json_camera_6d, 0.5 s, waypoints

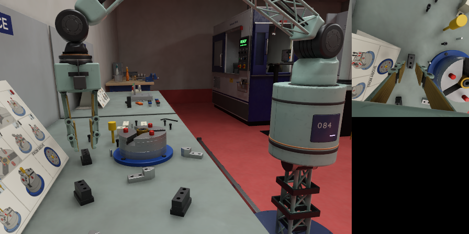R -287 77 745, 1 98 22, 90 -11 43, 39. Camera 307, -1 -98 -22
{"arm": {"position": [-0.287, 0.077, 0.745], "rotation": [-0.442, -0.190, 0.877, 0.897, -0.108, 0.429], "gripper": 0.039}}

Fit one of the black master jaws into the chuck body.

{"arm": {"position": [-0.286, 0.100, 0.750], "rotation": [-0.448, -0.188, 0.874, 0.894, -0.114, 0.434], "gripper": 0.039}}
